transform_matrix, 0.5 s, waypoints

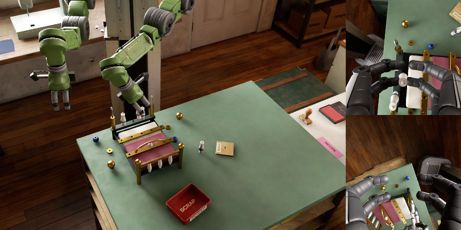R 493 -222 234, 1 -3 -100, -99 -12 -1, 46, tips 18 -31 130, 18 31 130, -18 32 131, -18 -32 131. L 410 58 142, -21 39 -89, 88 48 0, 5, tips 18 16 128, 18 -5 127, -18 -13 130, -18 13 130. Base. Camera 1485 97 1117, -72 5 -69, 4 100 3
right matrix: 0.119 -0.993 0.012 0.493 -0.992 -0.120 -0.030 -0.222 0.031 -0.008 -0.999 0.234; gripper: 0.046; thumb: 0.018 -0.031 0.130; index: 0.018 0.031 0.130; middle: -0.018 0.032 0.131; ring: -0.018 -0.032 0.131
left matrix: -0.428 0.879 -0.212 0.410 0.786 0.478 0.393 0.058 0.446 0.001 -0.895 0.142; gripper: 0.005; thumb: 0.018 0.016 0.128; index: 0.018 -0.005 0.127; middle: -0.018 -0.013 0.130; ring: -0.018 0.013 0.130
base: 0.000 0.000 0.000

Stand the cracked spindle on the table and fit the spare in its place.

right matrix: 0.001 -1.000 -0.003 0.489 -1.000 -0.001 -0.001 -0.256 0.001 0.003 -1.000 0.243; index: 0.018 0.031 0.131; ring: -0.018 -0.032 0.130
left matrix: -0.379 0.907 -0.182 0.400 0.815 0.420 0.400 0.032 0.439 0.003 -0.899 0.134; index: 0.018 -0.005 0.126; middle: -0.018 -0.005 0.126; ring: -0.018 0.005 0.126
